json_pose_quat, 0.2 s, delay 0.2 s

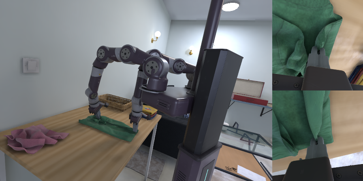R 238 109 30, 11 -17 -98, 55 -81 20, 3. L 493 272 40, 26 -39 -88, 49 -73 47, 4. Base. Camera -388 650 463, 77 -61 -19, -59 -79 14
{"right": {"position": [0.238, 0.109, 0.030], "rotation": [0.096, 0.952, 0.291, 0.028], "gripper": 0.003}, "left": {"position": [0.493, 0.272, 0.040], "rotation": [0.234, 0.928, 0.281, 0.070], "gripper": 0.004}, "base": [0.000, 0.000, 0.000]}

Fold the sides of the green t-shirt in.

{"right": {"position": [0.237, 0.111, 0.024], "rotation": [0.099, 0.951, 0.290, 0.030], "gripper": 0.004}, "left": {"position": [0.492, 0.274, 0.032], "rotation": [0.246, 0.925, 0.281, 0.074]}}
